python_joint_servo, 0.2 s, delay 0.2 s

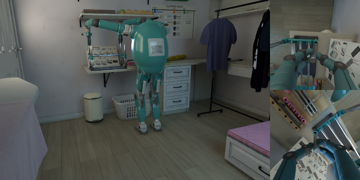R joints 128 4 -93 52 -55 83 104, 418 199 1056, -2 3 -100, -82 57 4, 4, tips 0 -11 145, 12 11 146, -12 10 146. L joints 87 99 -78 73 -75 93 -6, 410 599 1049, -3 0 -100, 100 1 -3, 4, tips 0 10 145, 12 -12 146, -12 -8 146. Torso joints 477. Base. Camera -2021 877 1067, 92 -32 -24, -34 -94 -2
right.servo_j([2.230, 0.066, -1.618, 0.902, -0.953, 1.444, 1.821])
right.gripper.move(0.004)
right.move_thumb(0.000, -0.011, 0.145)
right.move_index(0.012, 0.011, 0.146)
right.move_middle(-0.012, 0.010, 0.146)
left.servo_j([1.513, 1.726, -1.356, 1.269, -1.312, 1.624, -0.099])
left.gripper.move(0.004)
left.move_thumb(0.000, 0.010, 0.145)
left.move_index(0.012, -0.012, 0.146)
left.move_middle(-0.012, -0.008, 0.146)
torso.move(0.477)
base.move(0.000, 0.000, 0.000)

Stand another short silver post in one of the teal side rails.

right.servo_j([2.227, 0.068, -1.621, 0.912, -0.958, 1.433, 1.826])
right.gripper.move(0.000)
right.move_thumb(0.000, 0.001, 0.139)
right.move_index(0.012, 0.001, 0.142)
right.move_middle(-0.012, 0.001, 0.142)
left.servo_j([1.514, 1.717, -1.355, 1.264, -1.318, 1.620, -0.095])
left.gripper.move(0.000)
left.move_thumb(0.000, -0.002, 0.139)
left.move_index(0.012, 0.000, 0.141)
left.move_middle(-0.012, -0.001, 0.144)
